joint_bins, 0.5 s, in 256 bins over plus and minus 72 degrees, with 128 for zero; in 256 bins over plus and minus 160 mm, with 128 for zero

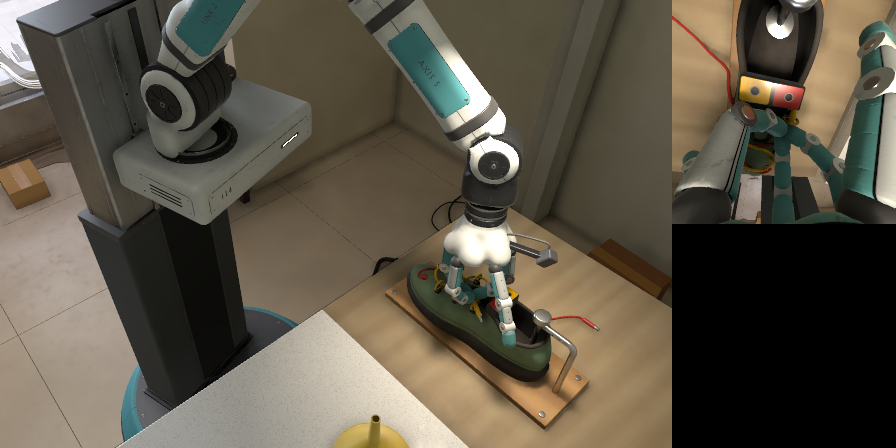R joints -7 28 108 -14 41 164, 593 26 105, 10 -14 -98, -84 -54 0, 0, tips 0 -8 136, 102 -33 138, 6 5 137, -6 5 138, -107 -35 135. Torso joints 736. Base. Camera 730 -590 825, -39 61 -69, 84 54 0

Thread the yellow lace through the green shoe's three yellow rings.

128 128 128 128 128 128 21 128 117 129 136 125 121 135 137 127 120 139 130 124 126 124 128 128 128 128
